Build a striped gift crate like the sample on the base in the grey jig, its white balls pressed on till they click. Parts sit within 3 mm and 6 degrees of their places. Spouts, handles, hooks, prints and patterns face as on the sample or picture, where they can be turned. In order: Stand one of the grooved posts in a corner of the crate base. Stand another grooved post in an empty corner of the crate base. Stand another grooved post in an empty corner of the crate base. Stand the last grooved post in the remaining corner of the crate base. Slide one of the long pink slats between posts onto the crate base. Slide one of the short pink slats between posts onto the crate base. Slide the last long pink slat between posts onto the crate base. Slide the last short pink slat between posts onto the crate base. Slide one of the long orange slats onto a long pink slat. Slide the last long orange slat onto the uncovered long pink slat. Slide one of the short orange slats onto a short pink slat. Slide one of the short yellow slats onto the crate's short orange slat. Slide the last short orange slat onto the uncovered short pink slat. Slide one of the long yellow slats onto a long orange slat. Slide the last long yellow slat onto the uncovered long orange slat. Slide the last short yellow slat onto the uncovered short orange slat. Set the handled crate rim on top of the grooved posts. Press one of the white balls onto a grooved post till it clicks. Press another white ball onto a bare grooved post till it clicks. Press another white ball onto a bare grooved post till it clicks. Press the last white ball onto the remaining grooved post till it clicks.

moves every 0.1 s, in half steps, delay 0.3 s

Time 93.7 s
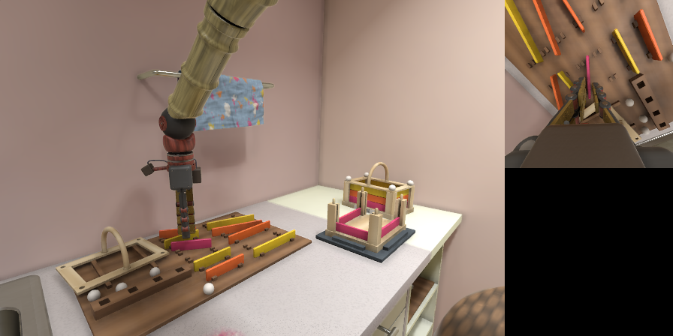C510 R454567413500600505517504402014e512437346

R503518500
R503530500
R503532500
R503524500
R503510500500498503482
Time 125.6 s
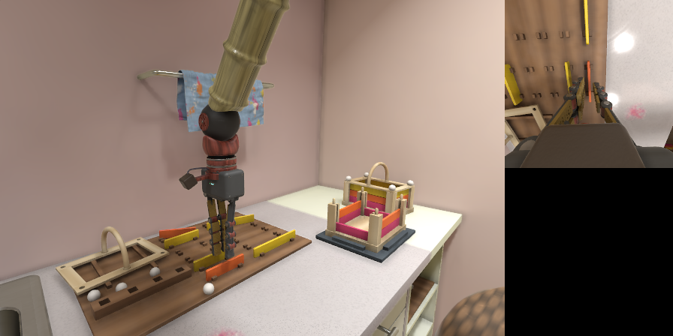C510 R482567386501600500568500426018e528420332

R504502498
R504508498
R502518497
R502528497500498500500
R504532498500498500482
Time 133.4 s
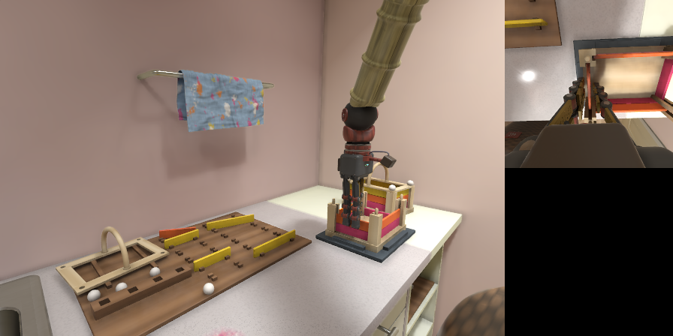C510 R566564420500600499574501567018e570419348

R500474497
R494454498502502501500
R487436498500506500500
R465428497499512502500
R437430498499522502500
R416444500498532503500
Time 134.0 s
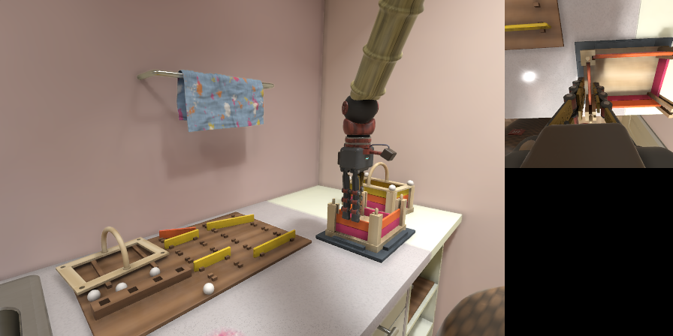C510 R566558420500600499575501567018e570416345

R404458501498536503500
R401474499496538505500
R400486498498538506500
R401494499500538507500
R401500499501538506500
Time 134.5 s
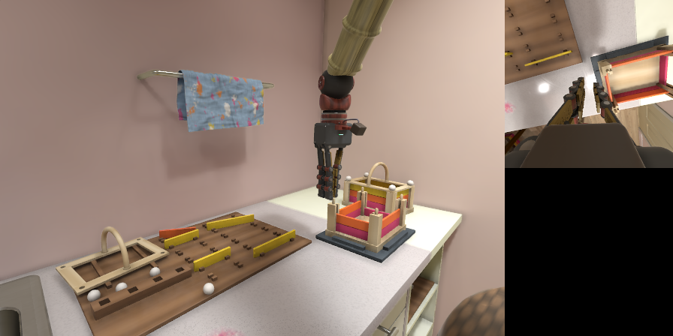C510 R549544420498600498587503549018e564410339

R401504499499538504500
R400510498500538507500
R400514501500538507500
R401518499501538506500
R400520501502538507500
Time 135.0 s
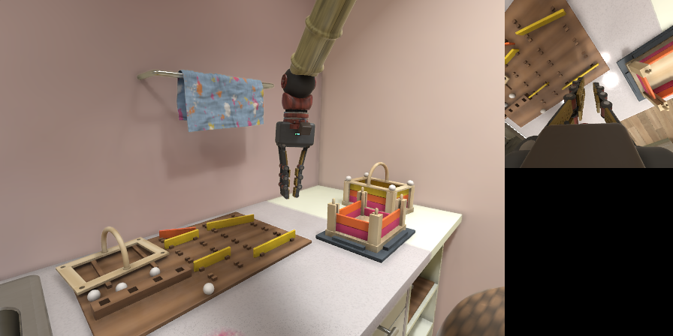C510 R520543420494600499599507513018e553412340

R401524499502538507500
R403524500502540507500
R403528500502540507500
R402530502502538507500
R403534500504538505500
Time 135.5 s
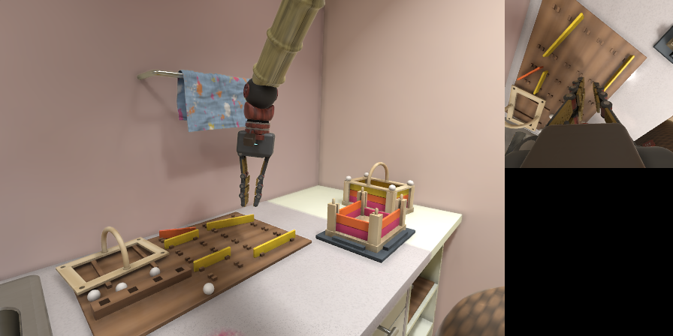C510 R494550421489599502597511478018e541418343

R402534502504538505500
R403536500504538505500
R407536501504536505500
R417534501504532505500
R436526502504526505500
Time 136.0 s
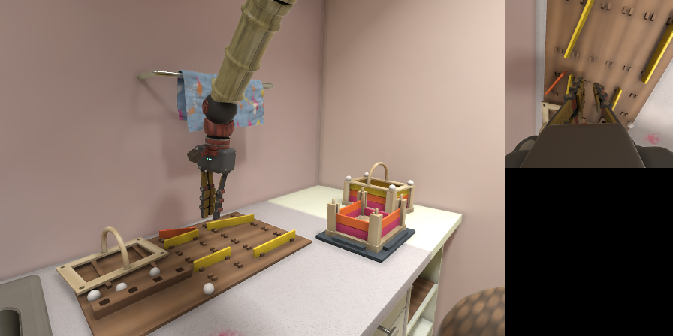C510 R467559421488599508583515446018e527427346

R460516500504518505500
R480506500503510502500
R493500500502504501500
R497498500
hold
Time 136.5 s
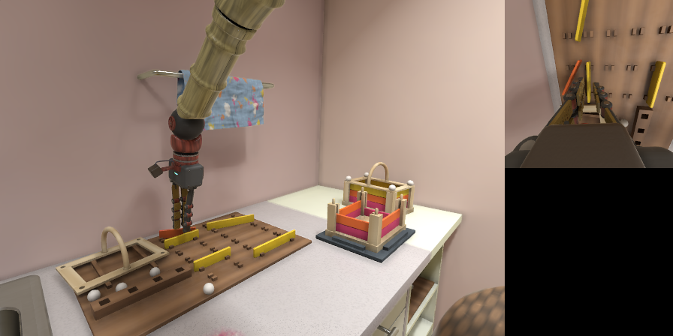C510 R450566422488598513568518429018e515437347

hold
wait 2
R504500498
R504508498500502503500
R504520498
R506532499499500502500
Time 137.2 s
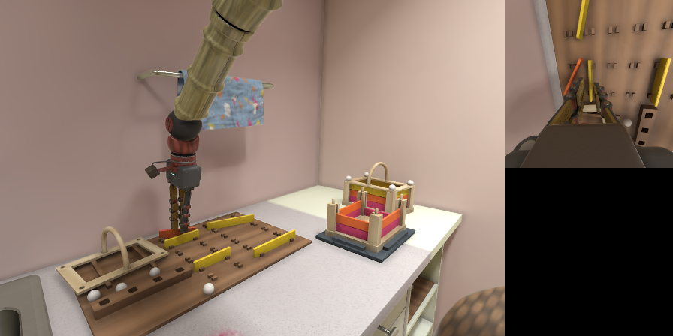C510 R448567422488598514567518428018e514438347

R503532500499500502482
R502524501
R503510500
R504502498
hold
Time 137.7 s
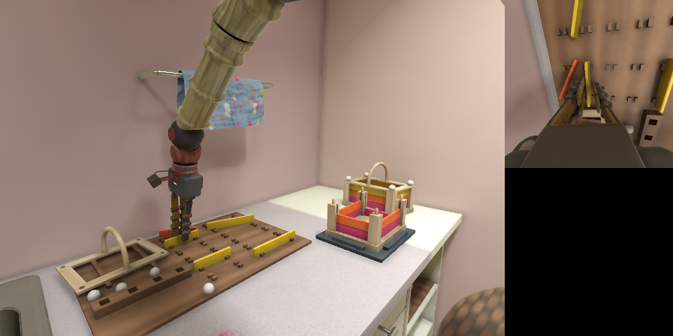C510 R449574422487598513566519427018e513442349

hold
hold
hold
hold
hold
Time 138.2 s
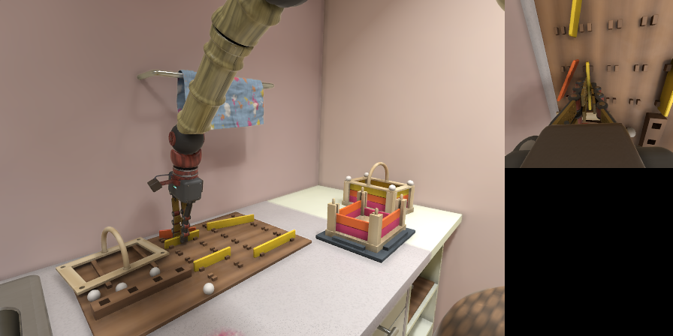C510 R448575422486598514566519427006e513442349

R504490498
R504476498
R511456498500498500500
R523438499500492500500
R546430499498484499500
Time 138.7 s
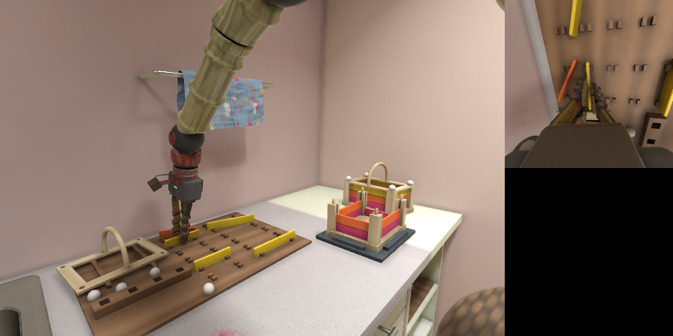C510 R449575422487598513566519427005e513442349

R570430500498474496500
R590438499496468495500
R598446498496464495500
R601454498496462495500
R601460498496462495500
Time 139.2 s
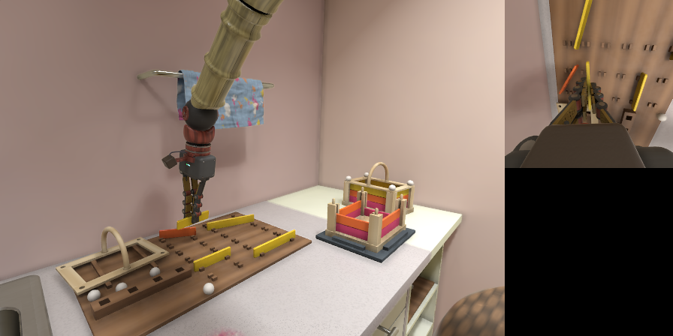C510 R459559421486598511576518437005e520431346

R601466498496462495500
R601470498498462493500
R601474498498462493500
R602476496498462493500
R602480496499462494500
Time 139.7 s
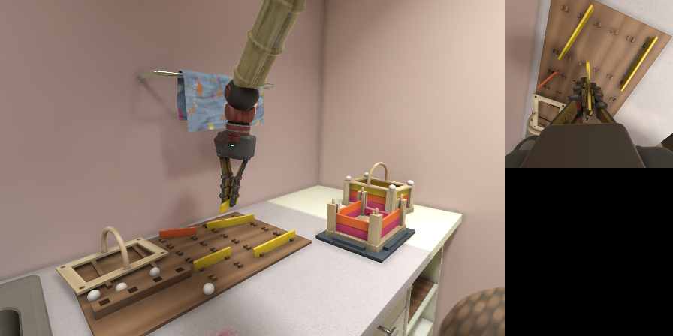C510 R485549421486599505593514466005e536420343

R602480496499462494500
R601484498500462493500
R601488498500460493500
R600490497500460493500
R601492495500462493500
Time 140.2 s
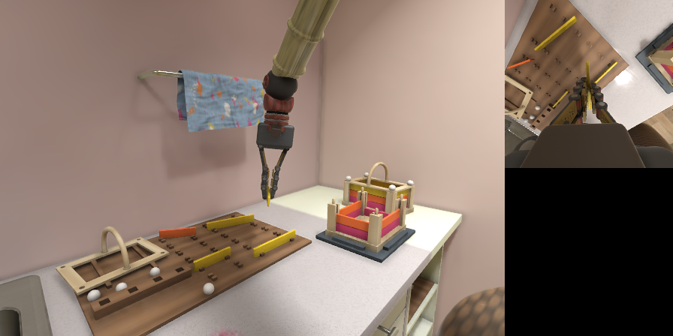C510 R511543421490599500599510499005e548414341

R602494496500462493500
R600496497502462494500
R600500497502462494500
R600502497502462494500
R594504497502464494500
